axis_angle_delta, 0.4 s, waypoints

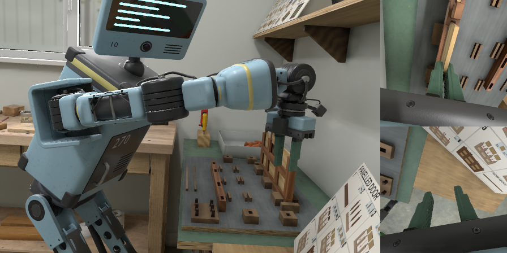R 646 -178 271, 0 0 -100, 82 -57 0, 35. L 567 384 247, 0 0 -100, -94 -35 0, 5. Base. Camera 700 -1040 504, -33 93 -18, 94 35 6

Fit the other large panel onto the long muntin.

right position: 0.0 0.0 0.0; rotation: -0.71 0.70 0.07 0.1
left position: 0.0 0.0 -4.1; rotation: -0.73 0.66 -0.21 0.1; gripper: 0.0
base: 0.0 0.0 0.0
